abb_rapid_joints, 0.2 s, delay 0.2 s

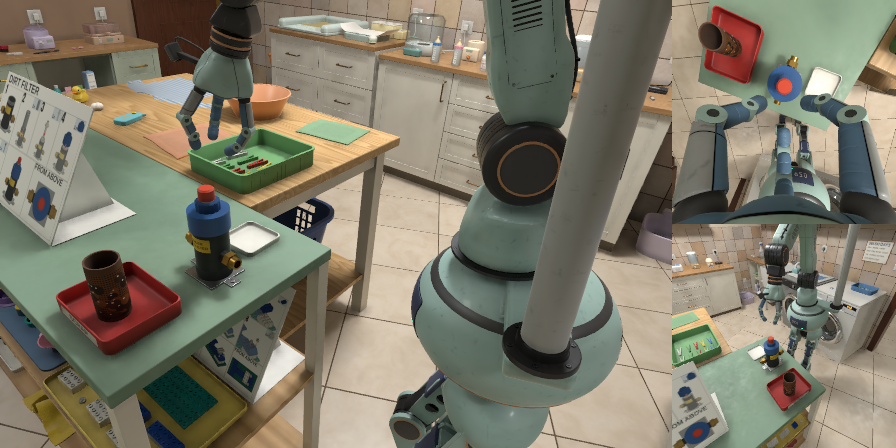R joints -9 6 112 -1 42 126, 467 70 1121, 26 4 -97, -43 -89 -15, 44, tips 0 -30 146, 26 15 147, -26 15 147. Torso joints 312. Base. Camera 52 662 1391, 26 -81 -52, -94 -34 5
MoveAbsJ [-8.8,5.9,112.4,-1.4,41.6,126.5], vmax, fine, tool0;
g_MoveTo 44.4;
Set_thumb [0.0,-30.2,146.4];
Set_index [26.0,14.9,146.8];
Set_middle [-26.4,15.1,146.6];
Set_torso [311.9];
Set_base [0.0,0.0,0.0];

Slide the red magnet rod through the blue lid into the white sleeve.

MoveAbsJ [-8.7,-12.6,132.2,-2.3,21.7,126.0], vmax, fine, tool0;
g_MoveTo 44.1;
Set_thumb [0.0,-30.9,146.4];
Set_index [25.9,14.7,146.7];
Set_middle [-26.2,15.0,146.5];
Set_base [-0.2,0.0,0.0];
